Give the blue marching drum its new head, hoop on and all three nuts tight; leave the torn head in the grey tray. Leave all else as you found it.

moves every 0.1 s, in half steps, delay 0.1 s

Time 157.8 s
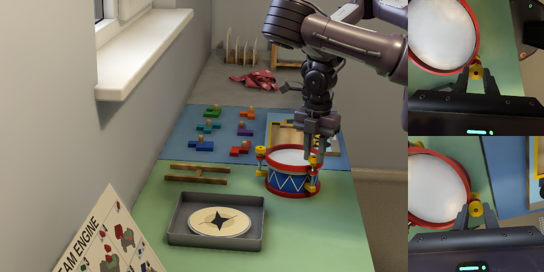C521 R579661650501600500532500595027e624567702 L574657610500600500587500451027e545557550

L501502498502400501500
L502504496500398500500e498508499
L502502496500406500500e503492504
L502500496500442500500
hold
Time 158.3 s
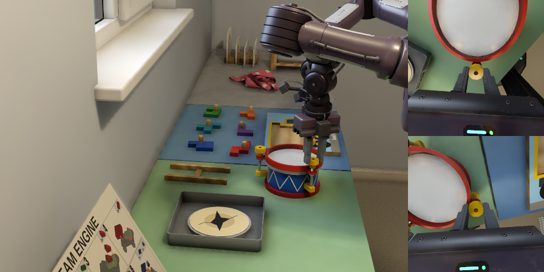C521 R579661650501600500532500595027e624567702 L574658610500600500592500540027e544560549

L501500498500496500500
hold
hold
L501506498
L501512498500508500500
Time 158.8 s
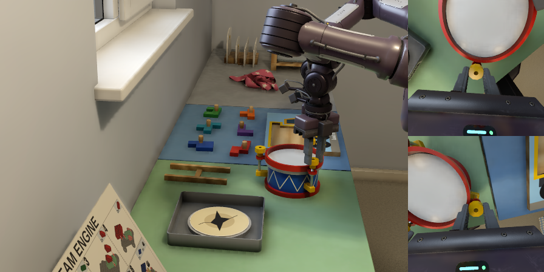C521 R579661650501600500532500595027e624567702 L574659609500600500587500549027e544560549

L502508496500546500500e501494503
R501498498500502500500 L501504498502586501500e507480508
L501504498500604500500
L501504498500608500500e509474509
L502504496500610500500
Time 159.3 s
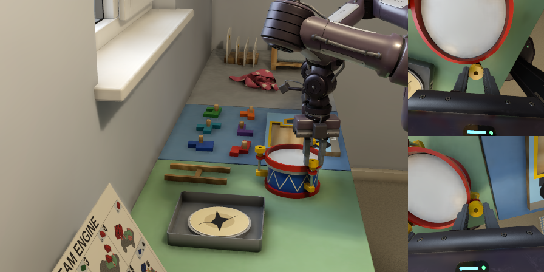C521 R579661650501600500533500594027e624567702 L574660610500600500599500488027e545555551

L504504497500610500500
L504504497500608500500e511474510
L504504497500610500500
R501498498500502500500 L504504497500610500500e515472514
L504504496500610500500
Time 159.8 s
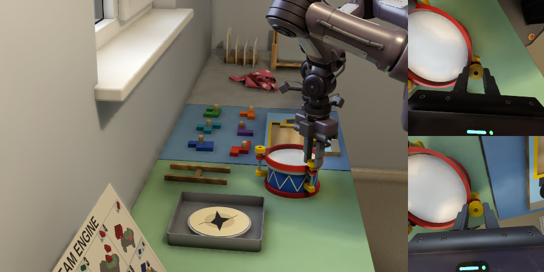C521 R579661650501600500533500594027e624567702 L574660610500600500551500414027e548550553

L504504496500610500500
L504504496498610499500e517474515
L504504496498610499500
L504504493500610500500e521474517
L504504493500610500500e522472518
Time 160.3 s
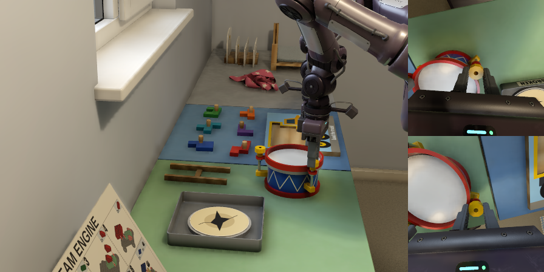C521 R579661650501600500534500594027e624567702 L574660610500600500453500412027e552542557

R503498499500502500500 L504504493498608499500e524476519
L504504493498608499500e526478520
R501498498 L502504492498610499500e526478520
L502504492497610501500e527478522
L502504492499608502500e527480522
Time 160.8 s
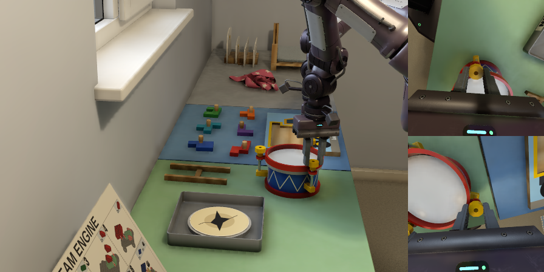C521 R579661650501600500534500594027e624567702 L574660610500600500400500494027e559534561

L499504493498608499500e512492512
L499504493497610501500e505500507
R501498498500502500500 L499504493499610502500e500504504
L499504493499610502500e496506503
L499504493499608502500e502502505
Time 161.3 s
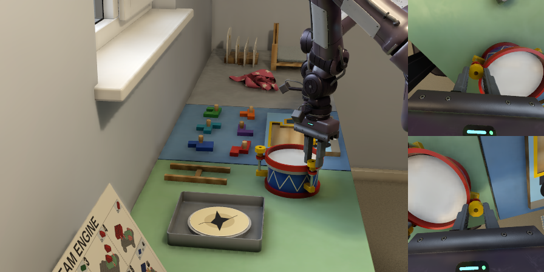C521 R579661650501600500535500594027e623567702 L574660610500600500443500582027e563531563

L498504495499608502500
L500504496499608502500
L500504496499602502500
L500504496500566500500
hold
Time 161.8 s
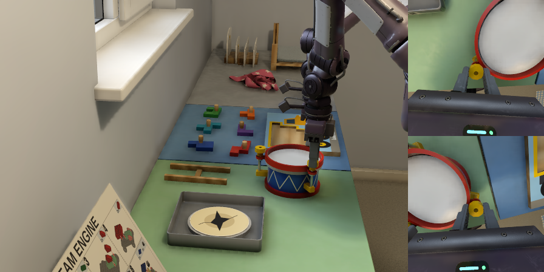C521 R579661650501600500535500594027e623567702 L574660610500600500542500591027e568528566

hold
hold
R501498498500500500512 L499504497499500502512
hold
hold
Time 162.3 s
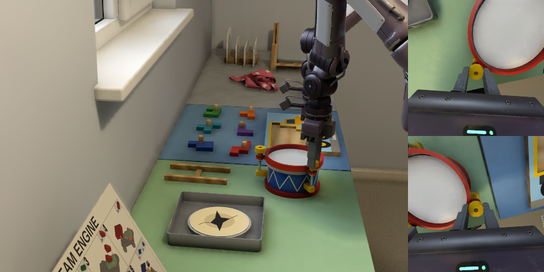C521 R579661650501600500535500594027e624567702 L574660610500600500546500589027e568528566

hold
hold
L502498496
R502498496500478500500 L502498496502480501500
R501498498500436500500 L502498496502444501500
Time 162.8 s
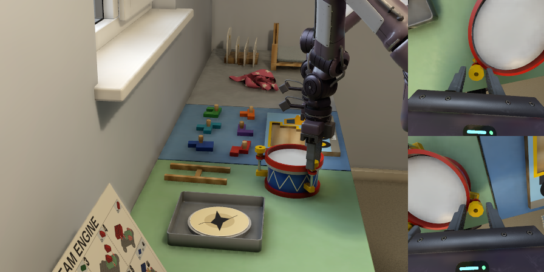C521 R579661650501600500533500594039e624567702 L574661610499600500545501589039e568528567

R501500498500406500500e498486499 L502498496500420500500
R499500497500396500500 L501500498500412500500
R501498498500394500500 L501500498500410500500
R503498499500394500500e496484496 L501498498500410500500e476520486
R502498496500396500500 L501498498502412501500
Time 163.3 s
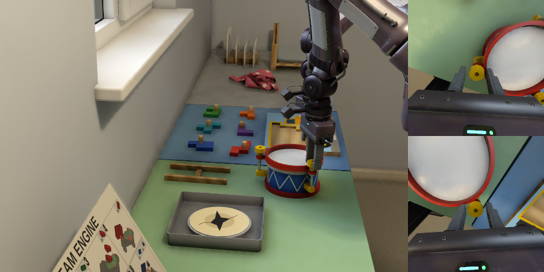C521 R579661650501600500447500585039e623565701 L574661609500600499470501595039e562532563

R502498496500396500500 L501500498502412501500
R501498498500396500500e497484496 L502500496500410500500
R501500498500396500500 L501500498500410500500
R501500498500396500500 L501498498500412500500e481522488
R502498496500396500500 L502498496500412500500
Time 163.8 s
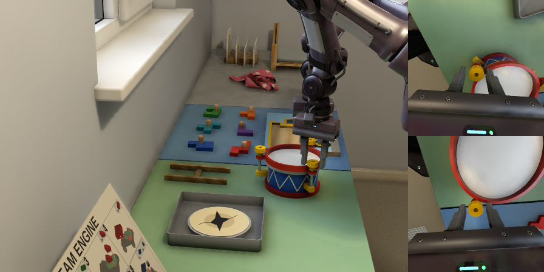C521 R579661650500600500400500503039e622560700 L574661609500600499409500541039e555538559

R501498498500396500500e495482493 L502500496500412500500
R501498498500396500500 L501500498500410500500
R501498498499396502500 L501498498502410501500
R501498498499396502500e495482491 L501500498499412502500e487522491
R501498498502396501500 L503500499500412500500
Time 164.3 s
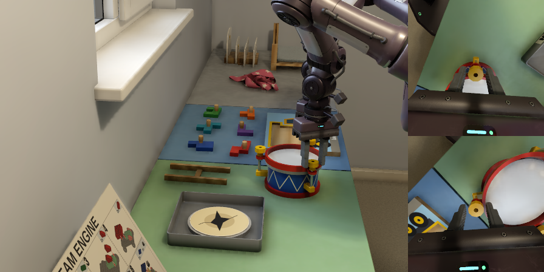C521 R579661650500600500442500418039e622556699 L574661609501600500409501459039e550545555

R502498496500394500500 L503498499500410500500
R502500496500394500500e499504502 L502498496500410500500e488522492
R501500498500396500500 L501500498500412500500
R501498498500396500500 L501500498500412500500
R501498498500396500500e498502499 L501500498499410502500
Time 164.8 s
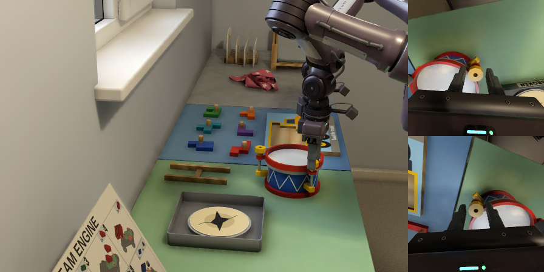C521 R579661650500600500537500407039e621554697 L574661609501600500470500405039e547551553

R502498496500396500500 L502498496499410502500
R501498498500396500500 L501498498500412500500e494520495
R501498498500396500500e499506502 L501500498500412500500
R503500499500396500500 L501500498500410500500
R503500499500396500500 L501500498500410500500
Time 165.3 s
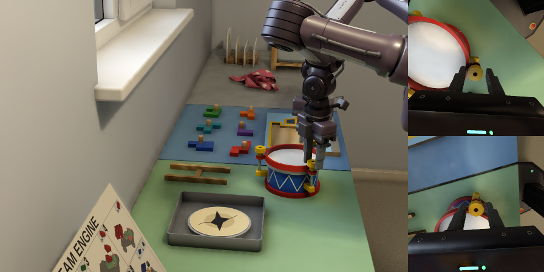C521 R579661650500600500598500480039e621553697 L574661609500600500552500414039e545557551

R501498498500394500500 L501498498502412501500
R501498498500418500500 L502498496500432500500e498512499
R499498497500462500500 L502498496500466500500
hold
R503500499500500500500 L501500498
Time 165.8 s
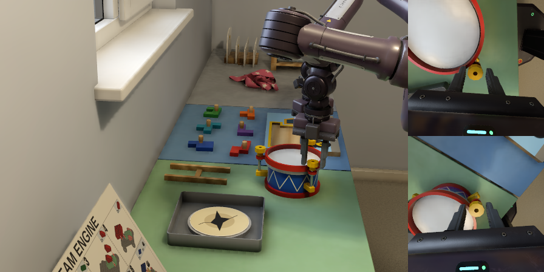C521 R579661650500600500589500545039e621551696 L574661609500600501590500456039e543562549

hold
hold
R502498496500500500461 L501500498500500500461
hold
R501498498
hold
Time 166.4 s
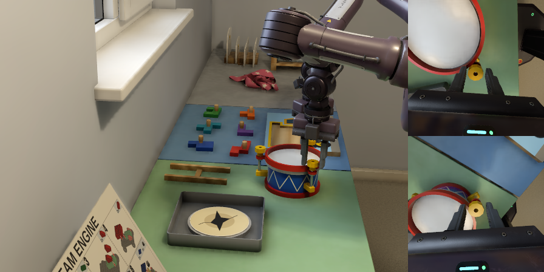C521 R579661650500600499589500545034e621551696 L574661609500600500590500456029e543562549

hold
hold
R501498498502524501500 L504498497500522500500
R501498498502566501500 L504498497500558500500
R501498498500594500500 L501498498500580500500
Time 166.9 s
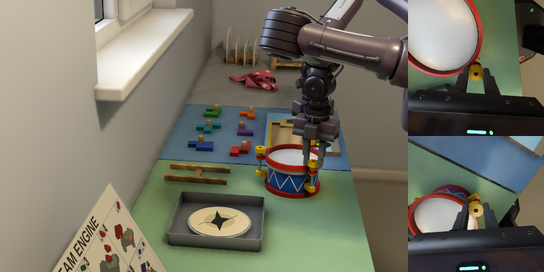C521 R579661650500600499595500532027e621551696 L574661609500600500584500445027e543562549

R501498498502602501500 L501498498500588500500
R501498498502604501500 L501498498500590500500e506474505
R501498498500606500500 L502498496500590500500
R501498498500606500500e502512505 L504498497500588500500
R501498498500604500500 L502498496500588500500
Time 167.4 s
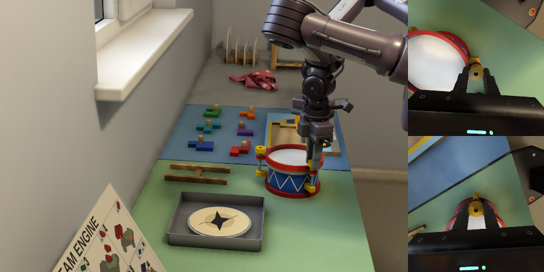C521 R579661650500600499580500439027e622557699 L574661610501600500516500401027e545556551

R501498498500604500500 L502498496500590500500e510474507
R501498498500606500500 L502498496500590500500
R502498501500604500500 L502498496500590500500
R502498501501604498500e497512501 L502498496500590500500
R501498498500606500500 L500500496500588500500
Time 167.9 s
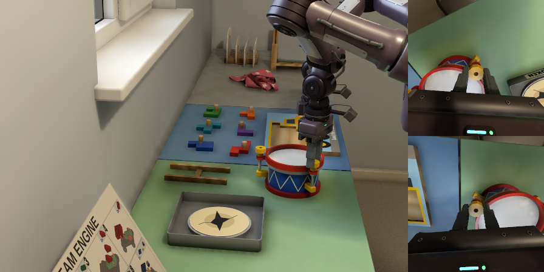C521 R579661650500600500494499400027e623561701 L574661610501600500436500423027e548550554

R501500498500606500500 L501500494500588500500e514476512
R503500499500604500500 L501498494500590500500
R502498501500604500500 L500498496500590500500
R502498501500604500500e499510502 L500498496500588500500e517476511
R500498500500606500500 L501498494500590500500
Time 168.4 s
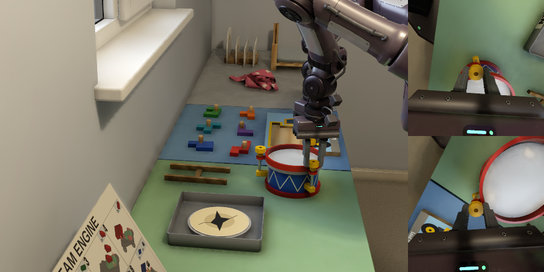C521 R579661650500600500413500451027e624565702 L574661610500600500400500496027e552543557

R500498500500606500500e498492499 L501500494500590500500
R502498501500604500500 L501500494500588500500
R502498501500604500500e502502501 L501498494498588499500
R502498501500604500500 L501498494498590499500
R502498501500604500500e498496499 L503498495500590500500e525476517
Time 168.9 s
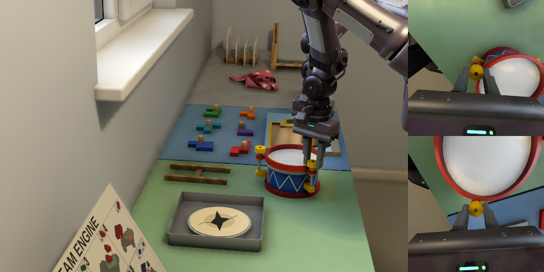C521 R579661650500600500411500546027e623566701 L574661610500600500431500572027e557537560

R501498498502606501500e496490498 L501500494500590500500
R501498498502604501500 L500500496499590502500
R501498498500604500500e503510504 L500498496499588502500
R502498501500606500500 L500498496498588499500
R503498499500604500500 L502498496499590502500
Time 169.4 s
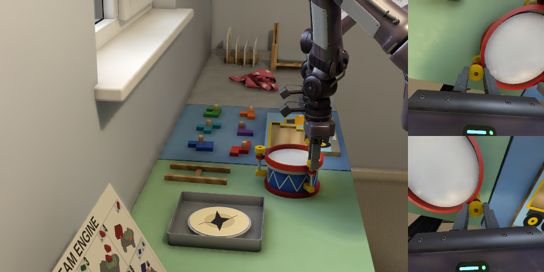C521 R579661650501600500489500599027e624566702 L574661610500600500508500600027e564531564

R501498498500580500500 L500498496499570502500
R501498498500538500500e496500496 L502498496500532500500
L500498496500508500500
hold
R501498498500500500500
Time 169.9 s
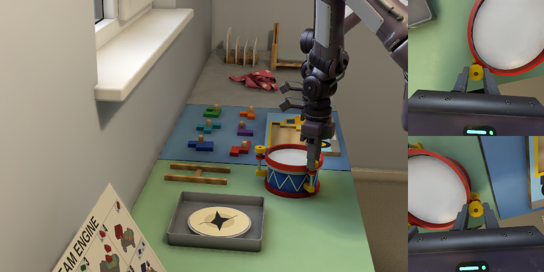C521 R579661650500600499535500593027e624568702 L574661610500600500547500588027e567528566

hold
hold
R503498499502500501512 L502498496499500502512
hold
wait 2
R501498498
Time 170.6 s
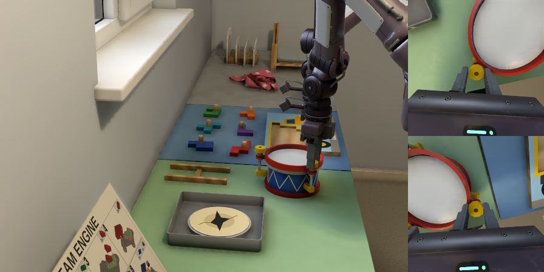C521 R579661650500600500536500593027e624568702 L574661609499600500547500588038e568528567

hold
R501498498500476500500 L501500498500476500500
R501498498500434500500 L501500498500434500500
R502500496500406500500 L501500498500406500500
R500500496500398500500e492484494 L501498498502398501500e472522484
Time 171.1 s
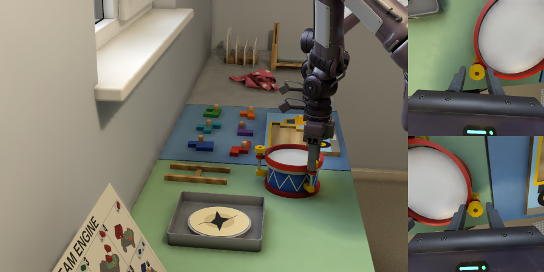C521 R579661650500600500514500599039e624568702 L574661609499600499526501597039e566530566

R499498497500396500500 L501498498502396501500
R501496498502396501500 L503498499500396500500
R504498497500398500500 L503498499500398500500
R501500498500396500500e494484495 L501500498502398501500e476524486
R501498498500396500500 L501500498502398501500
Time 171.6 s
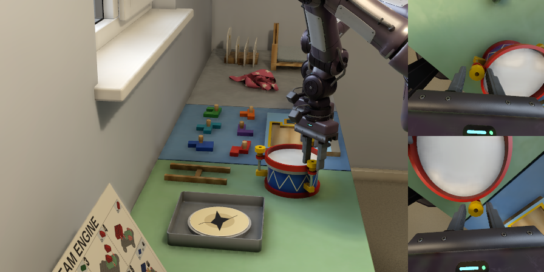C521 R579661650500600500426500567039e623564701 L574661609500600499434501575039e558536561

R502498496500398500500 L502500496500396500500
R502498496500398500500e493484492 L502498496500396500500
R501498498502396501500 L501498498500396500500
R501498498502396501500 L501498498500398500500e483526489
R501500498500398500500 L501500498500398500500
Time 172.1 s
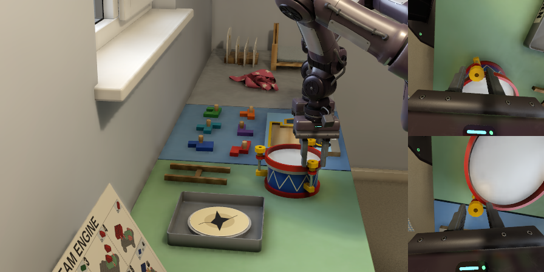C521 R579661650500600500403500476039e622560700 L574661609501600500401500487039e551544556

R501498498500398500500 L501500498500396500500
R501498498500396500500e496484494 L501500498499396502500
R501498498500396500500 L501498498499398502500
R501498498500396500500e495480491 L503498499502398501500e489524490
R501498498500396500500 L501500498502396501500
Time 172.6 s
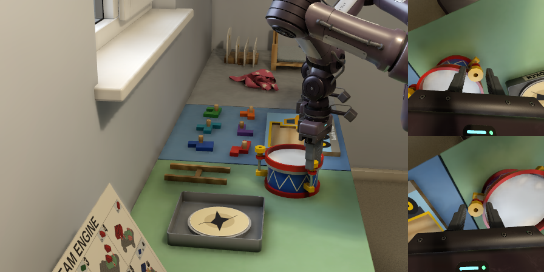C521 R579661650500600500466500406039e621556698 L574661609501600499455500411039e547551553

R502498496500398500500e498498499 L502500496500396500500
R502498496500398500500 L501500498500398500500
R501500498500396500500 L501498498500398500500e494522495
R501498498500396500500e498500499 L503498499500396500500
R503498499500398500500e502512505 L502500496500396500500
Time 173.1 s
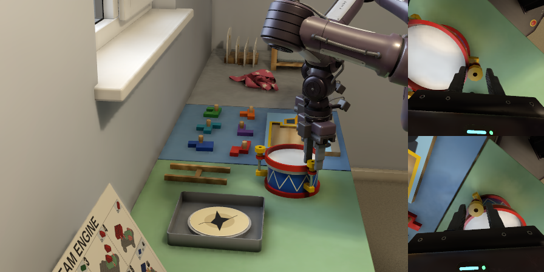C521 R579661650500600500559500419039e621553697 L574661610500600500549500413039e544558550

R503500499500398500500 L501500498500398500500
R501500498500396500500 L501498498500398500500e498514499
R499498497500396500500e498504499 L501498498500396500500e501498503
R501498498500396500500 L502498496500396500500
R503498499500420500500 L501500498500420500500
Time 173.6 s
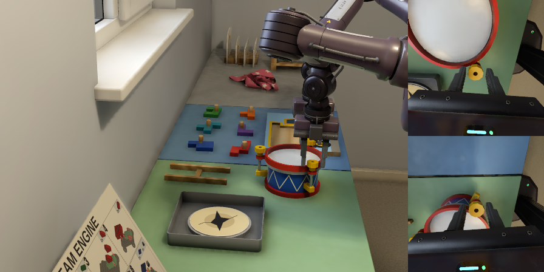C521 R579661650500600500600500504039e621553697 L574661609500600500600500492039e543562550

R501498498500462500500 L501500498500462500500
hold
hold
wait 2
R502498496500500500461 L501498498500500500461
hold
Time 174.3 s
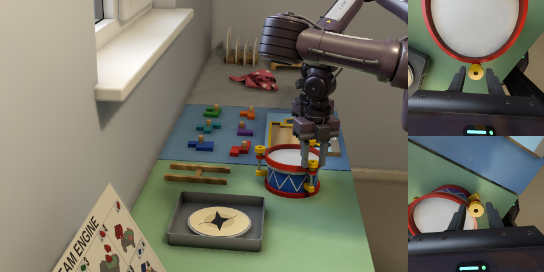C521 R579661650500600499592500539039e621553697 L574661609500600500596500528039e543564549

R501498498
hold
L503500499
hold
R501498498500506500500 L503500499500508500500
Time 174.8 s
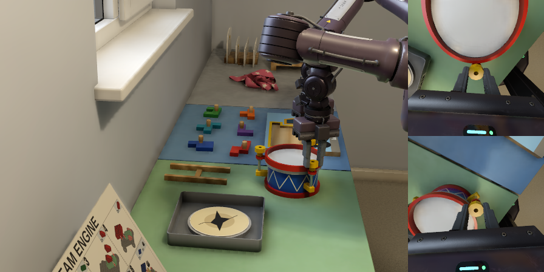C521 R579661650500600499592500539027e621553697 L574661609500600500596500528027e543564549

R501498498500538500500 L503500499500546500500e503486504
R501498498500572500500 L503500499502588501500
R502498496500586500500 L503500499500606500500e504474504
R502498496500590500500 L501500498500610500500
R501498498500590500500 L503500499500610500500e506472505
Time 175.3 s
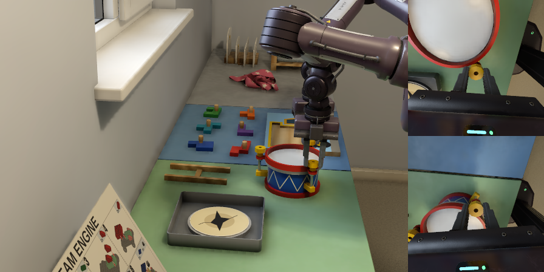C521 R579661650500600499600500496027e622555698 L574661609500600500597500474027e544560550

R501498498500590500500 L504500497500610500500
R502498496500590500500 L504500497500612500500e511472510
R502498496500590500500 L502500496500612500500
R501498498500590500500e499510502 L502500496500610500500
R501498498500590500500 L502500496500610500500
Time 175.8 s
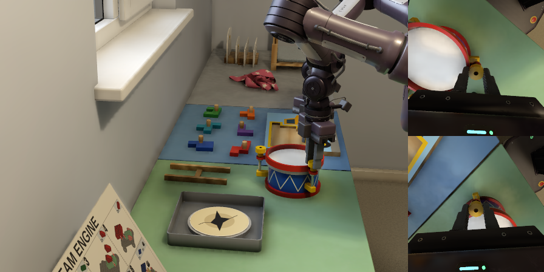C521 R579661650500600499563500422027e623560700 L574661610500600500526500403027e547553553

R501498498500590500500 L502500496500610500500e516470512
R501498498500590500500 L500500496498610499500
R501498498500590500500 L500500496498610499500
R500498500500590500500e497508501 L501500494500610500500e520470514
R500498500500590500500 L501500494500610500500
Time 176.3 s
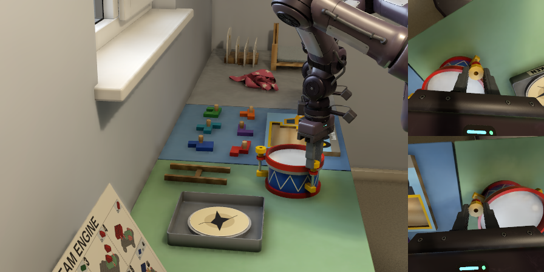C521 R579661650499600500483500402027e623564701 L574661610500600500430500429027e551545556

R500498500500590500500 L499500493498610499500
R502498501500592500500 L499500493497610501500
R502498501500592500500 L499500493499610502500e528470520
R502498501500590500500e498506499 L499500493500610500500
R502498501500590500500e496488496 L499500493499610502500
